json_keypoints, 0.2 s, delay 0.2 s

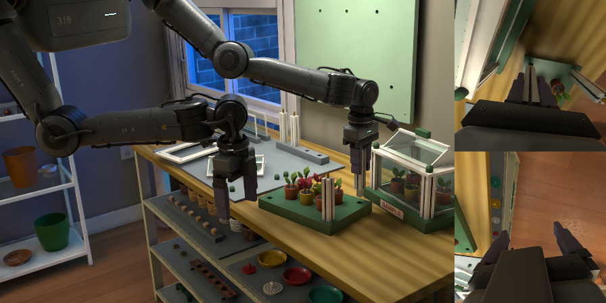R 463 22 176, 0 0 -100, 0 -100 0, 94. L 577 439 136, 0 0 -100, -22 -97 0, 27. Base. Camera 1068 -785 643, -58 75 -32, 80 59 -7
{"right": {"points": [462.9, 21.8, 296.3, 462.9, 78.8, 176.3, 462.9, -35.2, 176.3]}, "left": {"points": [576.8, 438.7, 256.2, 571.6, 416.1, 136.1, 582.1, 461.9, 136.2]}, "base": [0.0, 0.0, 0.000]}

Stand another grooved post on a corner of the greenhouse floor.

{"right": {"points": [462.9, 21.9, 296.3, 462.9, 78.9, 176.3, 462.9, -35.1, 176.3]}, "left": {"points": [576.6, 437.9, 250.1, 573.8, 428.0, 130.1, 579.4, 448.2, 130.1]}, "base": [0.0, 0.2, 0.000]}
